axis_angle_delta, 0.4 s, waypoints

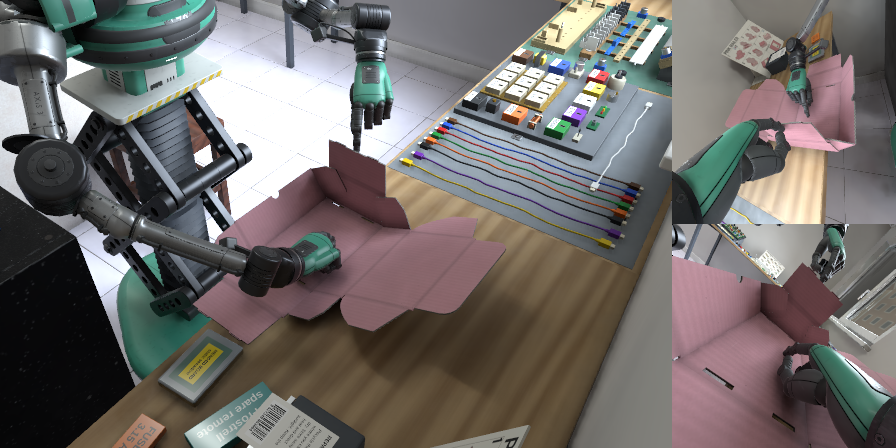R 487 -56 747, 3 37 -93, -2 93 37, 0, tips 32 78 95, 29 110 121, 5 41 64, -10 37 59, -22 38 54. L 416 177 914, 2 1 -100, -61 80 0, 0, tips 32 -78 95, 29 -111 120, 5 -40 64, -10 -37 58, -22 -37 55. Base. Camera 942 -649 1535, -43 61 -67, 81 59 2

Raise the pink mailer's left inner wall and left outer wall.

right position: -0.5 -0.4 -1.9; rotation: -0.99 -0.03 0.14 3.9; thumb: 0.0 0.0 0.0; index: -0.1 -2.8 0.5; middle: 0.0 0.0 0.0; ring: 0.0 0.0 0.0; little: 0.0 0.0 0.0
left position: -4.0 -8.6 -1.3; rotation: 0.00 -0.18 0.98 11.1; thumb: -0.1 0.0 0.1; index: 0.0 0.1 0.1; middle: 0.0 0.0 0.0; ring: 0.0 0.0 0.0; little: 0.0 0.0 0.0
base: 0.0 0.0 0.0
